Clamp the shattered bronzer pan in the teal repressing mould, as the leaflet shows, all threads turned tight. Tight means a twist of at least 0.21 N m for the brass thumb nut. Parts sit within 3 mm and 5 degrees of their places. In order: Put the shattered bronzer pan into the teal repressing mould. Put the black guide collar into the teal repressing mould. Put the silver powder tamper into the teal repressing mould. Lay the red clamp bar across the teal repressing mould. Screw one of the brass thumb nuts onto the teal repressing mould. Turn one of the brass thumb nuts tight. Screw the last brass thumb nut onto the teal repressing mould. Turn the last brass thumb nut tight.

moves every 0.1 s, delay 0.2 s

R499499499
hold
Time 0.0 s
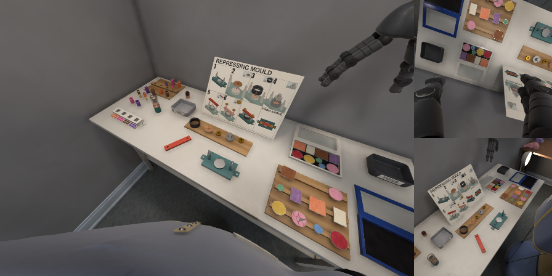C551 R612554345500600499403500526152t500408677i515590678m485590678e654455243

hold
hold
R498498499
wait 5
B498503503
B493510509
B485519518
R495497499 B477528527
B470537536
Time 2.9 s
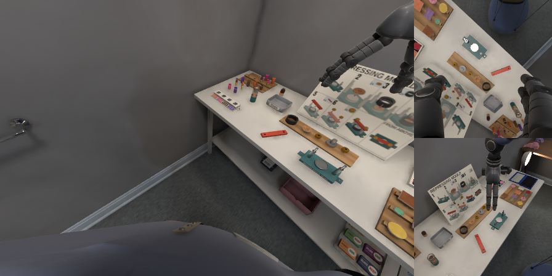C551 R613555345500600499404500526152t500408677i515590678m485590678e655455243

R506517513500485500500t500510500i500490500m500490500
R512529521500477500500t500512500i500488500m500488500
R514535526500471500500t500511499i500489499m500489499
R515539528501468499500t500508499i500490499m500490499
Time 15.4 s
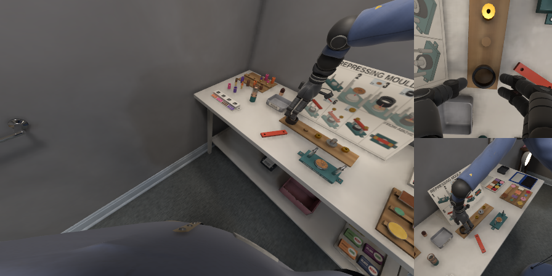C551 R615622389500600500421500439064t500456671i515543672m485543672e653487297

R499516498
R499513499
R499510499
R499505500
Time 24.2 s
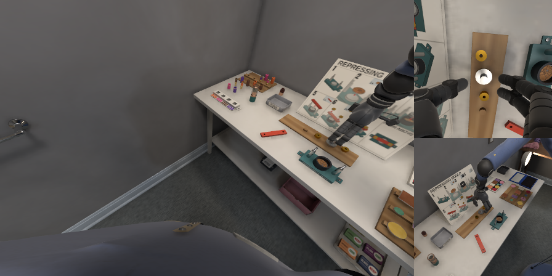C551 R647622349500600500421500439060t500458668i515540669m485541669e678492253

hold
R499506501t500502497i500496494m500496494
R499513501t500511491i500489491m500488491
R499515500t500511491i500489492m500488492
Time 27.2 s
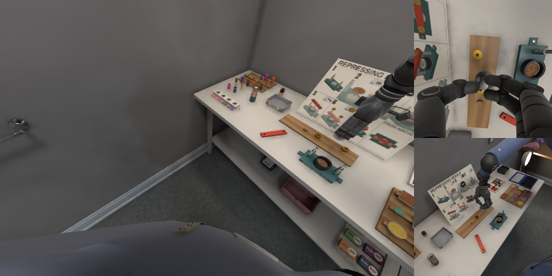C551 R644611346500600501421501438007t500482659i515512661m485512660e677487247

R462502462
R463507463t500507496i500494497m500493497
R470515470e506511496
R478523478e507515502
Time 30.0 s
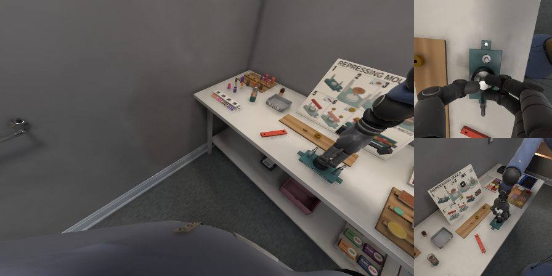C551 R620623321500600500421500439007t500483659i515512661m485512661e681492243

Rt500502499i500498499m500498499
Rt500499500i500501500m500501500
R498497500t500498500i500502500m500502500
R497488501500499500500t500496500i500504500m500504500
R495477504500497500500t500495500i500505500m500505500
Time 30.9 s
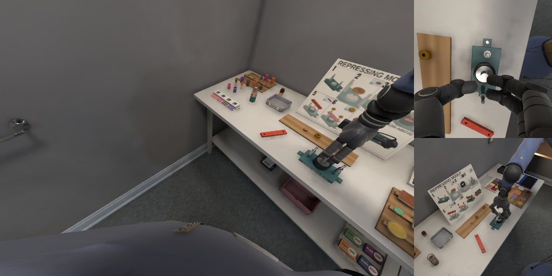C551 R618616324500600500425500433019t500477659i515518661m485518661e678487244

R466499541500472500500e476489549
R466499542500471500500e474489548
R466498542501471501500t500501500e475495545
R466498542501471501500e482509544
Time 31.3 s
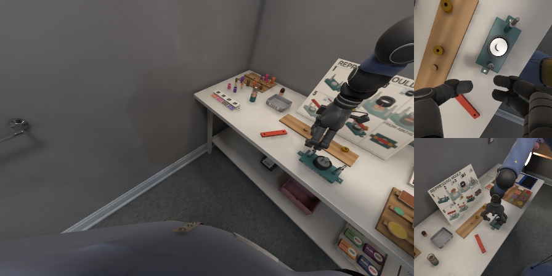C551 R605613341501600499455500411037t500469659i515529660m485529660e667478264

R467501540501472500500m500499500e483512543
R469507538501474500500e478509542
R476518529501481500500e483511536
R485528517501489500500e496524528
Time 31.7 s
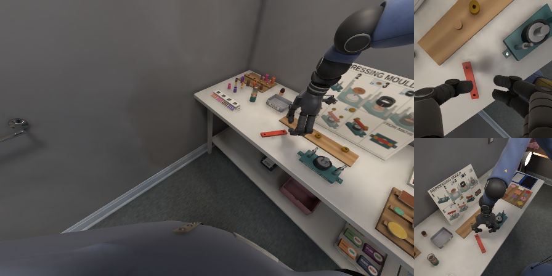C551 R592614358500600499496499400036t500470659i515529660m485529660e656478284

R494528506501495501500e506527517
R499522500e507521509
R500511499e505511504
Re502506502
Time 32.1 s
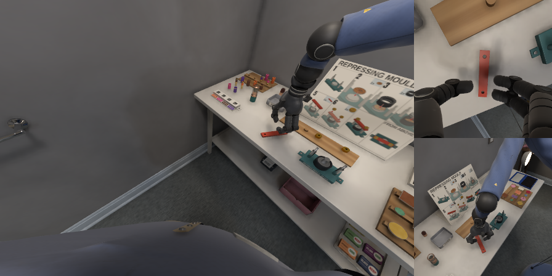C551 R585623367500600499515499401036t500470659i515529660m485528660e652485297

hold
hold
hold
hold
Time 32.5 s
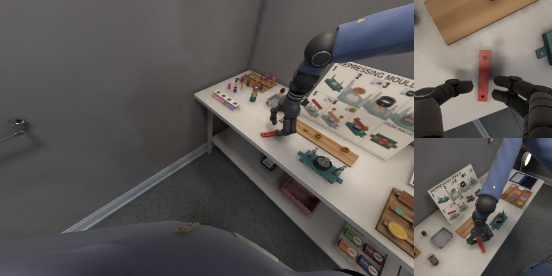C551 R585627367500600500515500401036t500470659i515529660m485528660e652487298

hold
R499499498
hold
hold
hold
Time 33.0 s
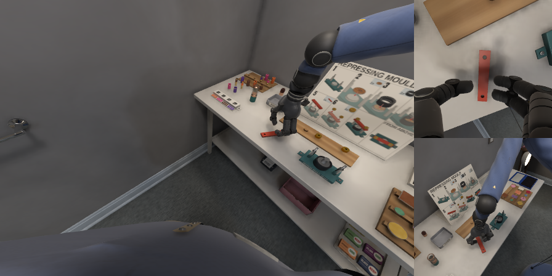C551 R585627366499600500515500401036t500470659i515529660m485528660e653487297

R500505499
R500511498
R500515498
R499515498500499499500e503513507
R499513498e503514507
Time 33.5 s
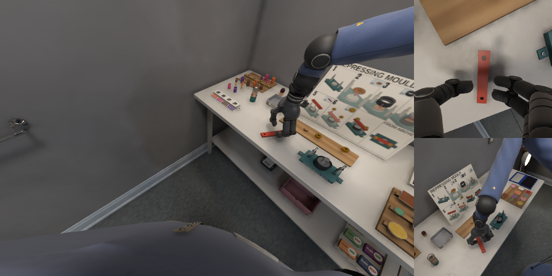C551 R586629366499600500515500401036t500470659i515529660m485528660e653488298

R499509499
R499504499
hold
hold
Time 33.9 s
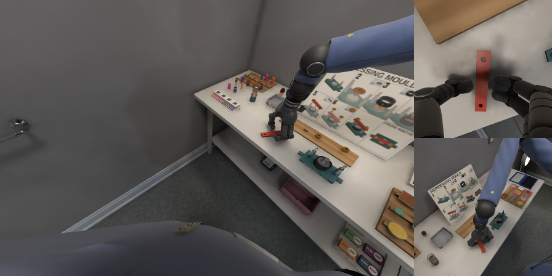C551 R586635366500600500516500401036t500470659i515529660m485528660e653492301

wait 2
Rt500504500i500496500m500496500
Rt500505500i500495500m500495500
Ri500495500m500495500
Rt500503500i500495500m500495500
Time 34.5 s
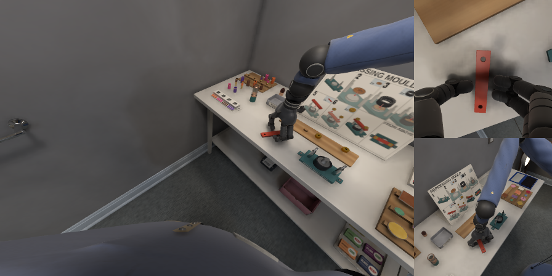C551 R586636366500600500516500401035t500471659i515528660m485528660e653493301

Rt500502500i500495500m500495500
Rt500502500i500495500m500495500
Rt500503500i500495500m500495500
Rt500504500i500495500m500495500
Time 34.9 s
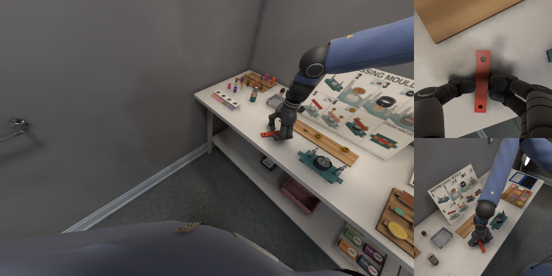C551 R586636366500600500516500401024t500476659i515522660m485521660e653492301

Rt500504500i500495500m500495500
Rt500501499i500499500m500499499
Rt500504497i500497498m500497498
Rt500507496i500495497m500495497
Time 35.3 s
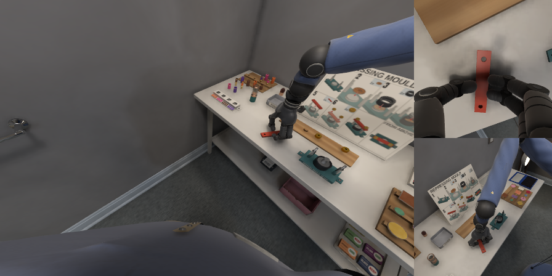C551 R586635366500600500516500401018t500477660i515518661m485518661e653492301

R499497500t500508496i500495497m500494497
R499487499t500509496i500493497m500493497
R499474499
R499458499e501481484
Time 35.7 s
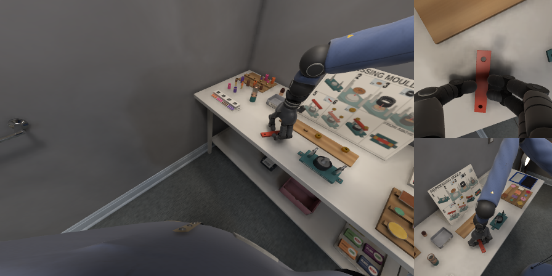C551 R586635366500600500516500401018t500477659i515518660m485518660e653492301

R500449497500502500500t500509495e502478478
R508453486500510500500e511482469
R519465473500518500500
R527481462500524500500
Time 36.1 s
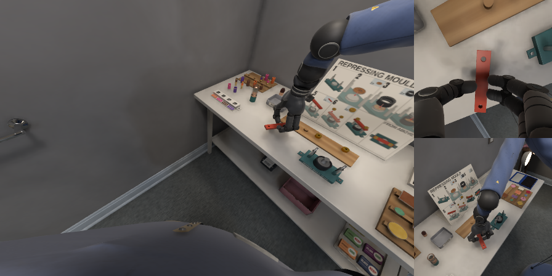C551 R586618365500600501514501401018t500477660i515518660m485518661e654484294

R531493457499528500500
R532499455499530500500e534515453
R532499455499530500500e534518451
R532500454499530500500e532519448
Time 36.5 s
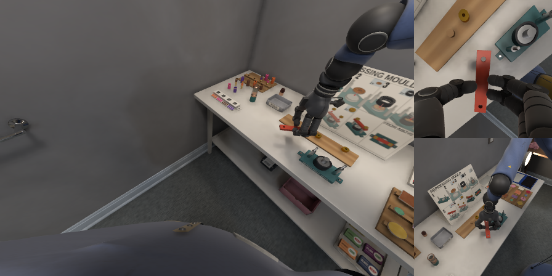C551 R598611349500600501478501402018t500477660i515518660m485518661e664482276

R531499455499529500500
R529500458499527499500e519508450
R526499463499524499500e513504455
R519501472499519499500e511507466
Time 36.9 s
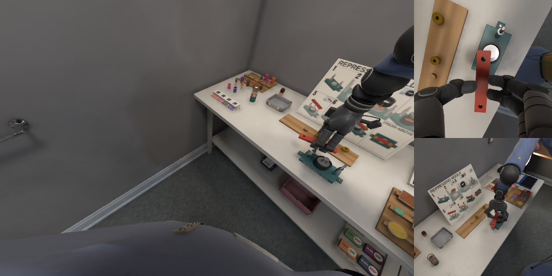C551 R611612331499600501439500420018t500477660i515518660m485518661e677489254

R513503480499513500500
R506502491499507499500
R502500497
hold
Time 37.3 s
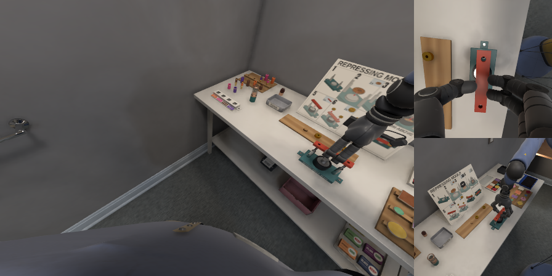C551 R619613320499600500421500438018t500477660i515518660m485518661e682493238

R498498499
hold
R499500499
R499503500500499500500
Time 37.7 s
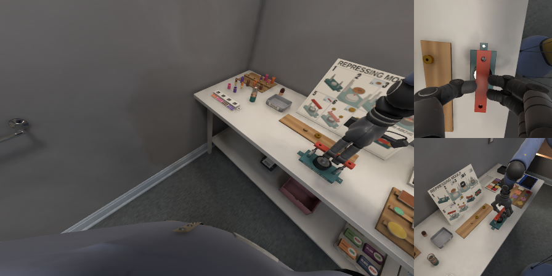C551 R619613320500600500421500438018t500477660i515518660m485518661e682492238

R499504500
R499504500
R499504499
R499504499
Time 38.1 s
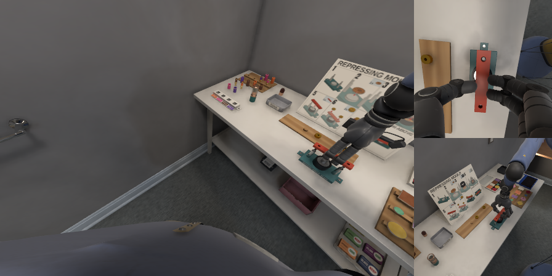C551 R619615320500600500422500438018t500477660i515518660m485518661e682493239

R499504499
R499504500
R498505500
R498504500
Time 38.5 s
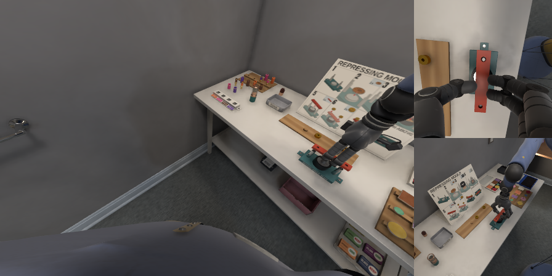C551 R620617320500600500422500438018t500477660i515518660m485518661e682493240

R499504499
R499504499501500500500
R499504499
R499503499
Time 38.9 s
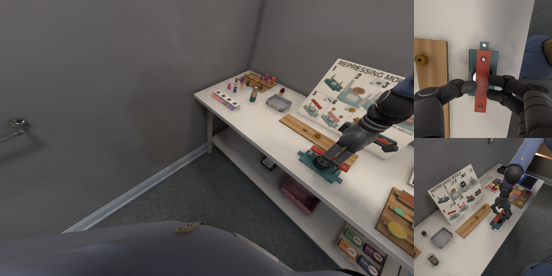C551 R620620320500600500422500438018t500477660i515518660m485518661e682494241

R499502500
R499498499
hold
hold
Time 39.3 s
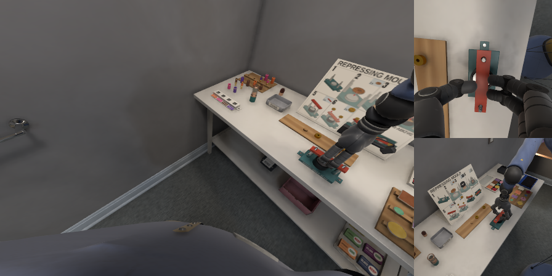C551 R620621320500600500422500438018t500477659i515518660m485518661e683495241

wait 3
R498499500t500506497i500495498m500495498
Rt500502499i500498499m500498499
Rt500499500i500501500m500501500
R500497500t500497500i500503500m500503500
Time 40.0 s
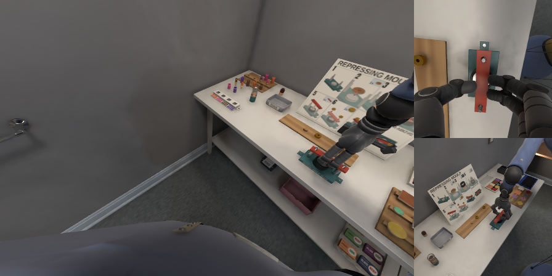C551 R619621320500600500422500438018t500477659i515518661m485518661e682495241

R502489501500497500500t500496500i500504500m500504500
R506481503500493500500t500493500i500509500m500509500
R517480509500481500500t500496500
R529486514499470500500t500498499e491478491
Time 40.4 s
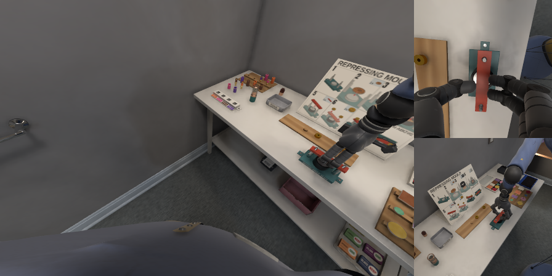C551 R620619320500600500423500437023t500475659i515520661m485520661e682494240

R536492518500463500500e483466496
R538495520500461499500e485470499
R537498519501461499500m500500499
R538499519501462499500
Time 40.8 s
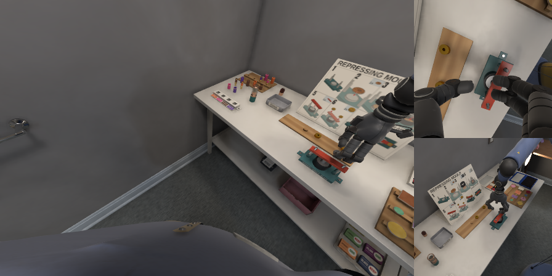C551 R633614327499600500458499409034t500471659i515527661m485527661e677483237

R538501518500462499500
R537505518500460499500
R532512516501461499500
R521521511501470499500
